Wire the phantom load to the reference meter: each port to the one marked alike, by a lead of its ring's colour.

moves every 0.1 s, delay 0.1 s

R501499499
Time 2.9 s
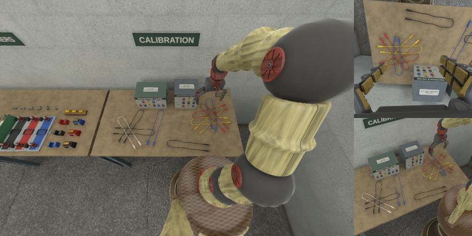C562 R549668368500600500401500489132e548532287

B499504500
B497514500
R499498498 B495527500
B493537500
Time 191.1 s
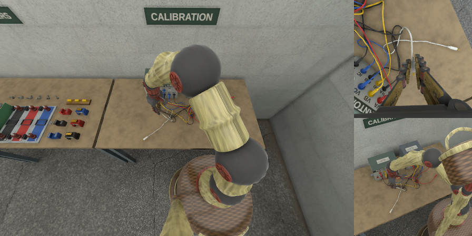C562 R471692371499600500433499426011e515552307

R524487545500536499500
R524492546500535499500
R524497548501533500500
R524504546501530500500
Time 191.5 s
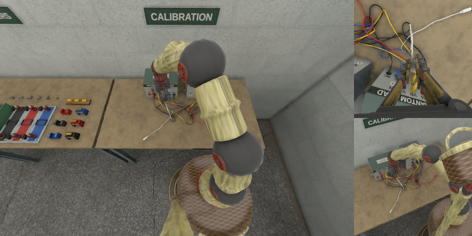C562 R480688388500600499407499464011e517555314

R518517534501522500500
R510527520501513500500
R504526507501506500500
R501517501
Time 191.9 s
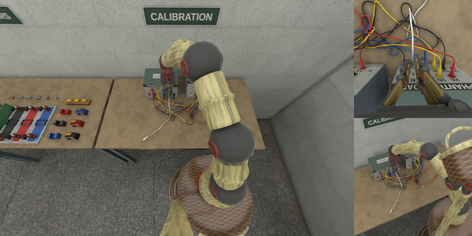C562 R487697403500600499400500498011e519565326

R501507498
R501501498501500500500
hold
hold
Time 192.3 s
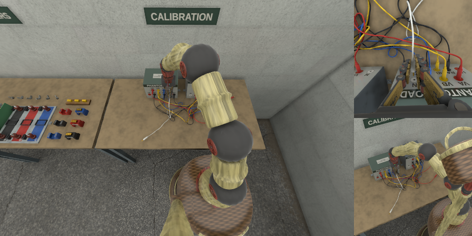C562 R487700404500600500400500499011e519566327

R500498503
R499498507
R500498508
R501498506
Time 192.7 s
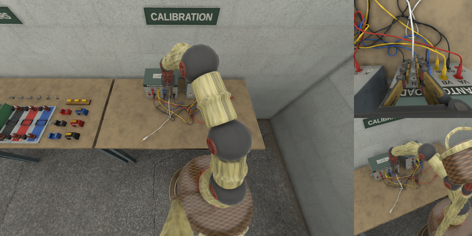C562 R486700406500600500400500499011e518567328

R501498505501500500500
R501497505
R501497505
hold
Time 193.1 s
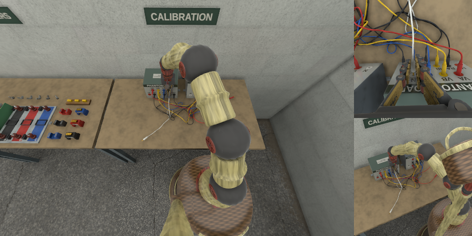C562 R486700408500600500400500499011e518568329

hold
R501498500
R501498501
R501498503501500500500
R501497505
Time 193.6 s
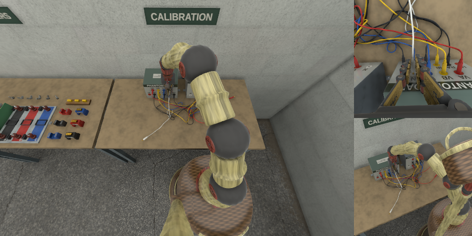C562 R486700409500600500400500499011e518568330

R500497507502500501500
R500496509503500501500
R500495511
R500495513
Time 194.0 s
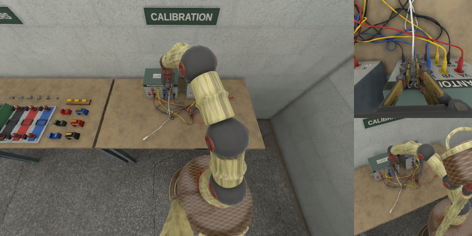C562 R486700411500600501400500499011e518570332

hold
hold
R500497504502500500500
R500498499501500500510
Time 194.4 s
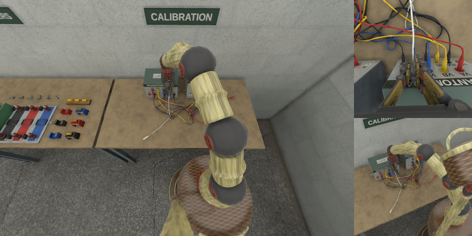C562 R486700412500600500400500499011e518571333

hold
R501498499
R501498499
R501498499500500500500
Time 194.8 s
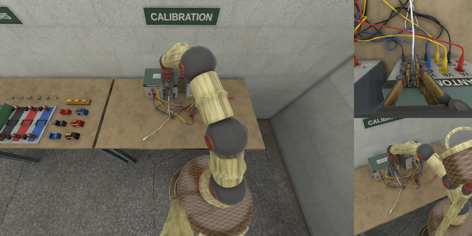C562 R486700411500600500400500499013e518570331

hold
R501496497
R501489494
R500481488501498501500
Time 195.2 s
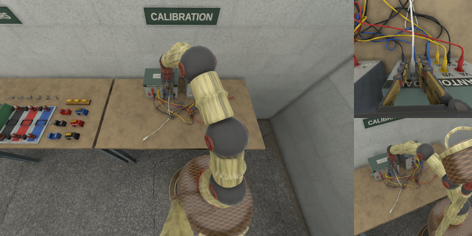C562 R486700410500600500400500499021e518570330

R494477475501488501500
R487479462501477500513
R481486455501470500500
R479494454500467500500
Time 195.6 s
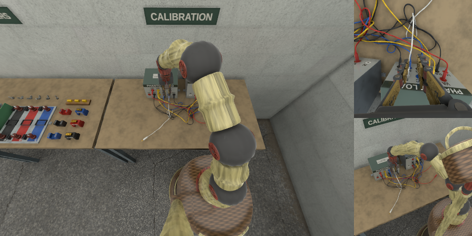C562 R482692399499600502403500477021e518561322

R480500457500465500500
R480502459501464500500
R480503460501464501500
R481504460500463501500
